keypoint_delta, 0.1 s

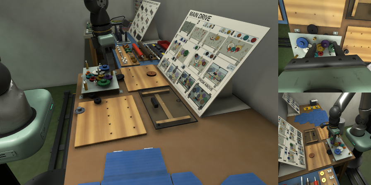R -121 262 636, 8 100 3, 38 0 -92, 57. Base. Camera 362, -1 53 85, 100 2 0

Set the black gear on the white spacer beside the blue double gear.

R510518541525498502508498505 B500500500
